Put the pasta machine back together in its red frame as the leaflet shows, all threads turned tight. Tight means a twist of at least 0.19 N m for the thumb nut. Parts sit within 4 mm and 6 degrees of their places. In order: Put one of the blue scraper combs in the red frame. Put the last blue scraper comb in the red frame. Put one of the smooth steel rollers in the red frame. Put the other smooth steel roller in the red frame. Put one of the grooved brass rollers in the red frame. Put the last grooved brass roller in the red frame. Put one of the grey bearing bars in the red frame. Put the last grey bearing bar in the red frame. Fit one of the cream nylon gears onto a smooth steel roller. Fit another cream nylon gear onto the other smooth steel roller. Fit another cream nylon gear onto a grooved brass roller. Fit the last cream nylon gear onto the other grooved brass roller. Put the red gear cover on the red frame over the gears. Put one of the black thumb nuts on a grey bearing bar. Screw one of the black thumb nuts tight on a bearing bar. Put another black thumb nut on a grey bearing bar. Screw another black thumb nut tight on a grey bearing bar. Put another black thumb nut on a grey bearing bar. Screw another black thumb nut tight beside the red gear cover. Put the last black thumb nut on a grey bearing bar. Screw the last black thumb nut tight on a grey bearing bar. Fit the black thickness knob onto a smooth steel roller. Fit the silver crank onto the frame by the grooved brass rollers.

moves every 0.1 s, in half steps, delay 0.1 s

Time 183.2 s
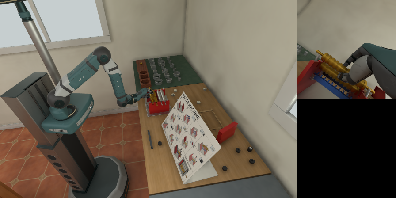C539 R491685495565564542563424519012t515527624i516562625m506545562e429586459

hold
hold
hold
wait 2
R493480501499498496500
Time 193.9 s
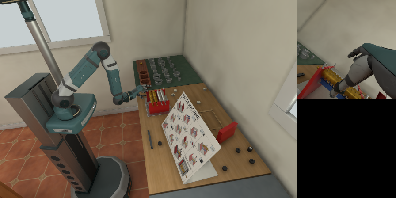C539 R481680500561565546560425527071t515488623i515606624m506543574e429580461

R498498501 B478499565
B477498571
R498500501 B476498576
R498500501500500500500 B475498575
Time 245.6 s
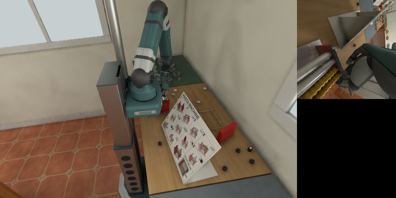C539 R508676485449586509527526407012t517528606i517566608m506544574e509541476

R520486533525474506500
R521486534525474506500
R520488533524472504500
R520490533523472502500
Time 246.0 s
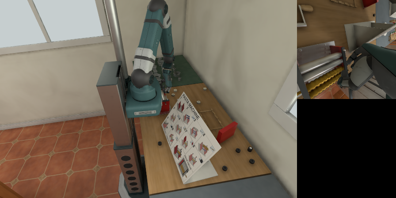C539 R513673493443581514544545422012t517528606i517566608m506544574e508537471

R522494532523472502500
R522498532522470500500
R523500533523470498500
R523500533523470498500
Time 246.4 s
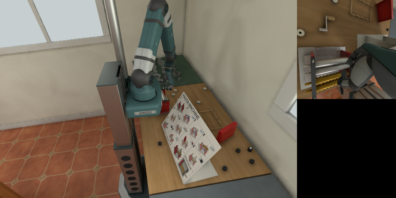C539 R517672499439578514557556439012t517528606i517566608m506544574e509537470

R522500532521470497500
R522500532520470495500
R522500532520470495500
R521498530517468494500
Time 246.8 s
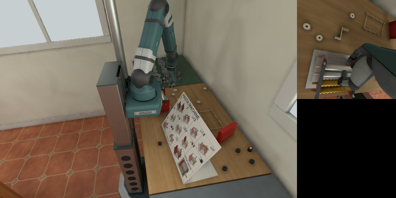C539 R521672506438578512569561463012t517528606i517566608m506544574e510537470

R521498530517468494500
R519500531518468491500
R519500531517468490500
R519500531515468490500
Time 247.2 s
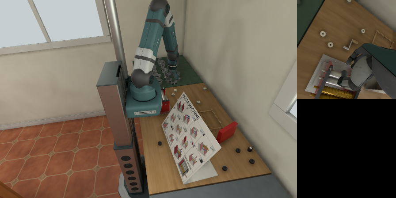C539 R525672513440579507579561488012t517528606i517566608m506544574e510537470

R519498531514470489500
R519498531514470489500
R519498531514468487500
R519500531514468487500
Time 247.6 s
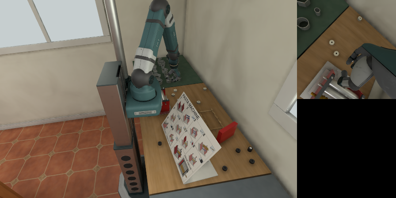C539 R530672519445583502583554513012t517528606i517566608m506544574e511538471

R519498531513468485500
R517498530513468485500
R517500530513470485500
R518502529510470484500
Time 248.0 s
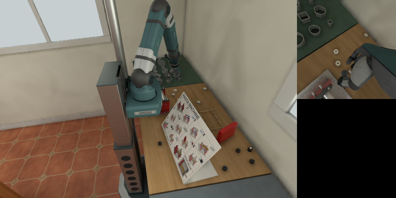C539 R534672526454589498582543538012t517528606i517566608m506544574e511539472

R519504531509470482500
R521504530511470481500
R519506526510470480500
R519508526510470480500
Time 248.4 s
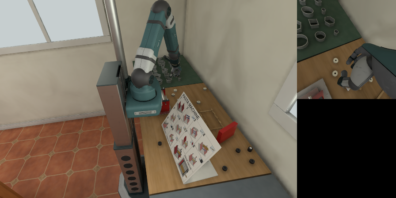C539 R539673532466594495576530558012t517528606i517566608m506544574e512541474

R520508528508470480500
R520508528508472479500
R517510527509472478500
R517508527508472476500
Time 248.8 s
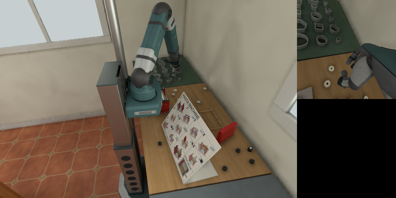C539 R544675538482598496565515575012t517528606i517566608m506544574e514543477

R519508526507474477500
R518508523506476480500
R513508518505480482500
hold
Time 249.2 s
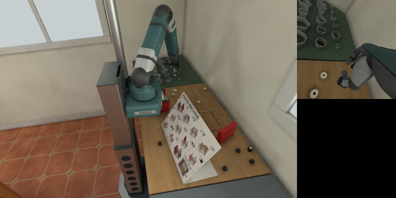C539 R548677544500600498549501587012t517528606i517566608m506544574e515547480

R502500504
R500500500
R500500500500500500500
hold
Rt500498504i499504506
Rt501487514i498516515
Rt501473517i498530516
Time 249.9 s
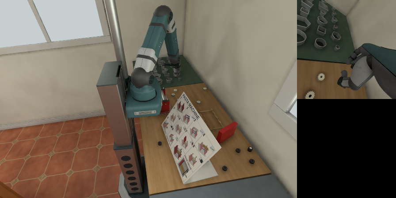C539 R548677544501600499548500587014t517527609i517569612m506544574e516547481

Rt500469513i499533509
Rt500473504
Rt498485499i501510498
Rt497492498
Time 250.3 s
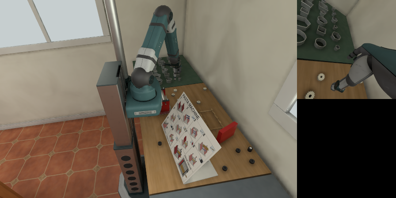C539 R549677544501600499548500587063t518495625i515603624m506544574e516547481

Ri500501500
hold
hold
hold
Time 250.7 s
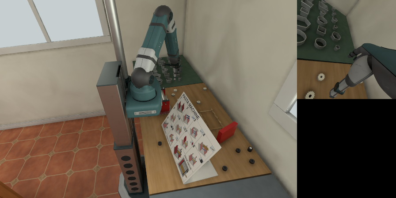C539 R549677544501600499548500587072t515487623i515606624m506544574e516547481

hold
R500508500
R500524500e502522504
R500540500e501538502
R500550500e501548502
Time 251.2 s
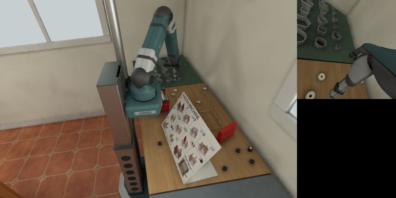C539 R548679544501600499548500587072t515487623i515605624m506544574e516549481

R499550498e502548504
R499548498e502546504
R500542500e500542500
R500542500e500542500
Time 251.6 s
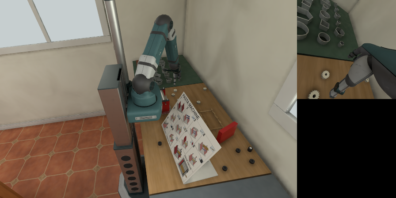C539 R548690544501600499548500587072t515487623i515605624m506544574e516560482

R500540500e500542500
R500540500e499540498
R500530500e497534493
R500516500e497520493
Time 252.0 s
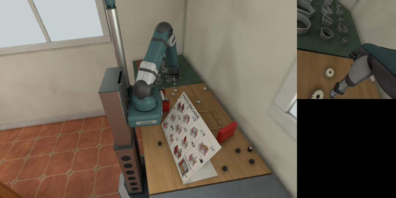C539 R548699544501600499548500587072t515487623i515605624m506544574e516568482

hold
hold
hold
hold
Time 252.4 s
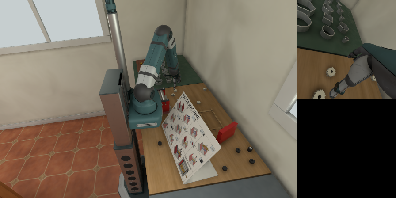C539 R548701544501600499548500587072t515487623i515605624m506544574e516571481

R499504498t500504501i500497501
R499506498t500512502i500489502
Rt500512501i500487501
Rt500513500i500487500
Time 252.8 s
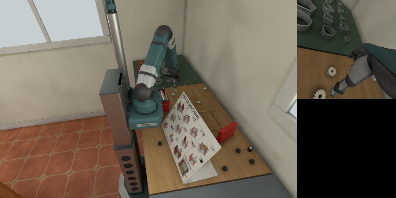C539 R548701544501600499548500587066t515492624i515601625m506544574e516571481

Rt500511500i500489500
Rt500512500i500488500
Rt500514500i500487500
Rt500505500i500497500
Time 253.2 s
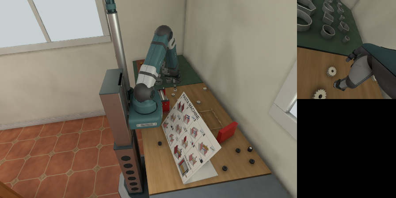C539 R548702544501600499548500587042t515507624i515585626m506544574e516571482

Rt501511499i501491499m500500498
Rt500502500i500498500m499500500
Rt500502500m500500501
Rt500504500i500494500m500500501
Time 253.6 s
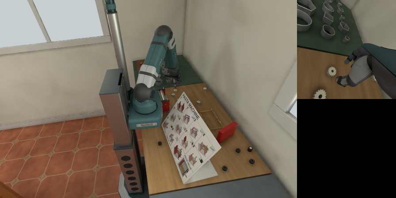C539 R548702544501600499548500587026t516518624i516575625m506544573e516571481

Rt499500500i499500500
R498506501i500501500
R489526505503500501500t500498500
R482544509t500499500
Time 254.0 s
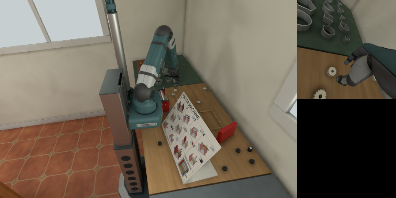C539 R548702544501600499548500587025t515519624i515574625m506544574e516572482

R485546505
R492538502500500500500
R496530500
R498522501500500500500
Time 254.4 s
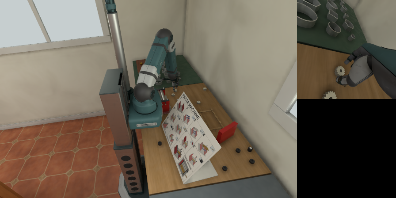C539 R546711545500600500548500588027t515518624i515575625m506544574e517578487

R500512500
hold
hold
hold
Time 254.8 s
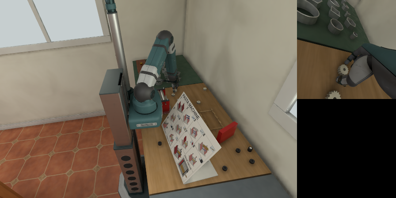C539 R545714545500600500548500588027t515518624i515575625m506544574e518580488

Rt500505500i500496500
R500500500
Rt500505500i500495500
Rt500504500i500495500
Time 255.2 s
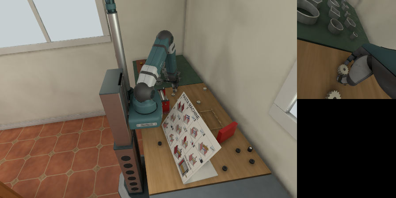C539 R545714545500600500548500588021t515522624i516572625m506544574e518580488

Rt500504500
Rt500504500i500495500
Rt500504500i500495500
Rt500504500i500495500
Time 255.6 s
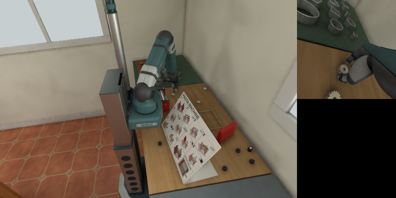C539 R545714545500600500548500588014t515526624i516568626m506544574e518580488

Rt500504500i500495500
Rt500504499i500494499
Rt501512497i502488496m500500497
Rt502519494i503481493
Rm500500497
Rt501520494i502481494m500500497
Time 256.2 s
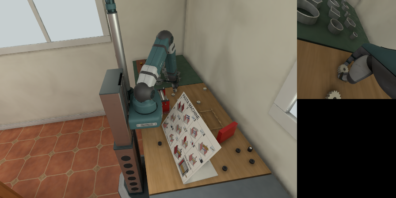C539 R545714545500600500548500588011t515528624i516564625m506544572e518580488

R500496500m500500497
R500486500t502520494m500500497
R500474500m500500497
R500462500
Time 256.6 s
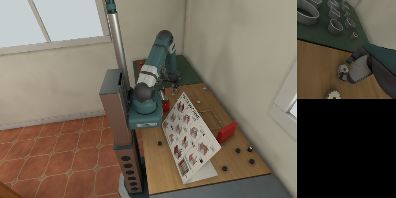C539 R545713545500600500548500588010t515529624i515564625m506544569e518579488

R500456500m500500497
R499456498
R500462500m500500497
R500478500
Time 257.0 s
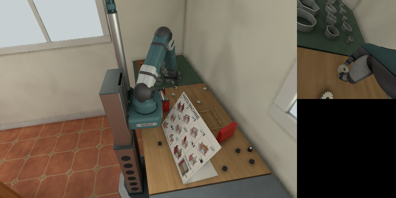C539 R545704545500600500548500588010t515529624i515564625m507544565e515573483

hold
Rm500501499
R500500500
R499498498498500501500
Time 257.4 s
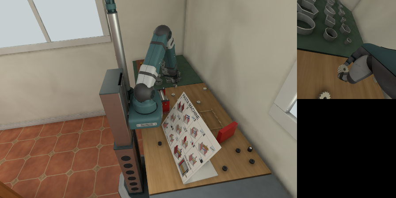C539 R545701545500600500548500588011t515529624i515564625m507545563e515571482

R495498498492496502500
R490498498487494504500
R486496498480490505500
R482494495475488508500
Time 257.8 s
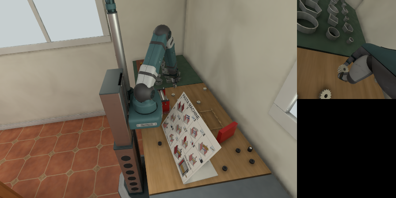C539 R544701545498600493545507589011t515529624i515564625m507545563e514571482

R480496494471486509500
R477496493469486510500
R477496493468484511500
R477496493468484511500
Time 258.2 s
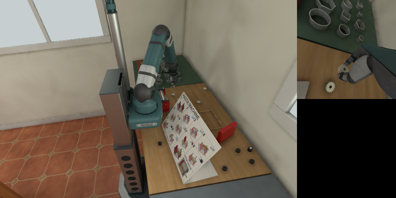C539 R539700543494596472535528589011t515529624i515564625m507545563e513571483

R475496494468484513500
R475496494470484512500
R477496493470482512500
R477496493470482512500
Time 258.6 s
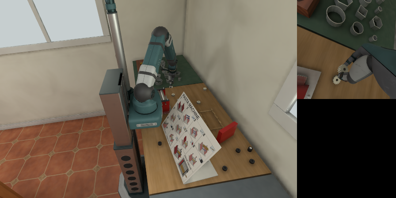C539 R534699540491586450521550584011t515529624i515564625m507545563e512574486

R477498493470484512500
R477498493471484514500
R477498493469482515500
R476498492469482515500
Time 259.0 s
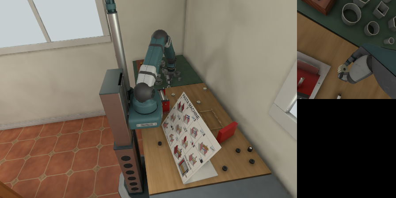C539 R529698538491573432505569573011t515529624i515564625m507545563e511579491

R476498492471484514500
R476498492471484514500
R476498492472484516500
R476500492470484517500
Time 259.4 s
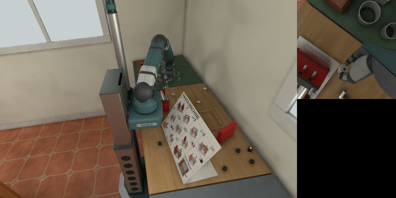C539 R524697536493556417489582556011t515529624i515564625m507545563e510588497

R478500491470484517500
R476500492470484517500
R475498490472484516500
R475498490472484516500
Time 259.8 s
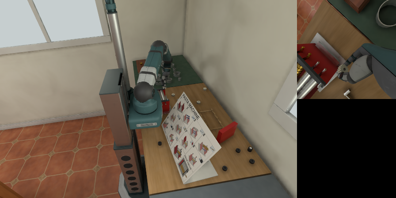C539 R519696534499536407473590535011t515529624i515564625m507545563e509599503

R477498489471484518500t501520493
R477500489471484518500
R477500489472486516500
R477500489474488515500
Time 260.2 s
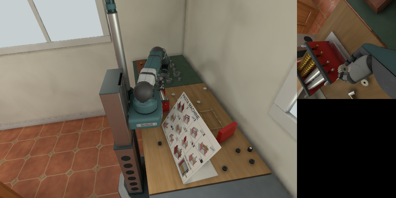C539 R514695531507517402459590513010t515529624i515565626m507545563e507610507

R482500491477490513500
R486500494485494510500
R494500496491496504500
hold
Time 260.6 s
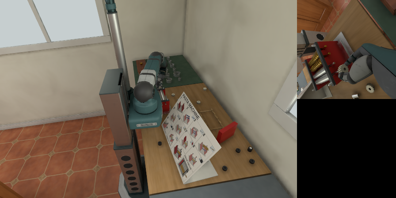C539 R511694530512504401452588498010t514529624i515565626m507545563e504620510

hold
hold
R499500498
hold
hold
